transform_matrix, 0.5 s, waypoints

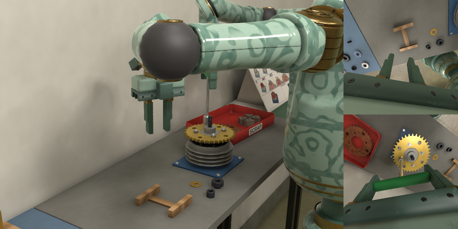R 415 -27 1086, 0 -1 -100, -66 75 -1, 104. L 359 305 1053, 0 0 -100, -50 -86 0, 32. Base. Camera -196 1081 1402, 53 -79 -32, -83 -56 0
right matrix: -0.749 -0.663 0.003 0.415 -0.663 0.749 -0.011 -0.027 0.005 -0.010 -1.000 1.086; gripper: 0.104
left matrix: 0.865 -0.502 0.001 0.359 -0.502 -0.865 0.002 0.305 0.000 -0.002 -1.000 1.053; gripper: 0.032
base: 0.000 0.000 0.000

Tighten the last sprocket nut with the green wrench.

right matrix: -0.749 -0.663 0.003 0.415 -0.663 0.749 -0.011 -0.027 0.005 -0.010 -1.000 1.076; gripper: 0.093
